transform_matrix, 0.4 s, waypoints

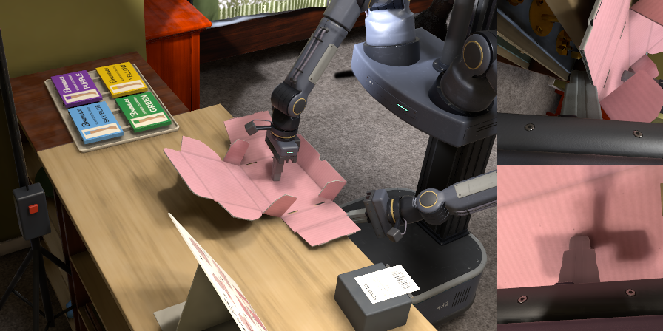R 540 23 731, 11 3 -99, -22 -97 -5, 0. L 464 222 709, 59 -67 -45, 26 -37 89, 0. Base. Camera 1367 1221 1870, -42 -68 -61, -87 50 4
right matrix: 0.970 -0.216 0.107 0.540 -0.221 -0.975 0.031 0.023 0.098 -0.053 -0.994 0.731; gripper: 0.000
left matrix: 0.760 0.262 0.595 0.464 0.649 -0.366 -0.667 0.222 0.043 0.893 -0.449 0.709; gripper: 0.000
base: 0.000 0.000 0.000

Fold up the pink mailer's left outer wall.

right matrix: 0.971 -0.216 0.104 0.538 -0.221 -0.975 0.032 0.023 0.095 -0.054 -0.994 0.723
left matrix: 0.791 0.309 0.528 0.468 0.611 -0.363 -0.703 0.216 -0.025 0.879 -0.476 0.738
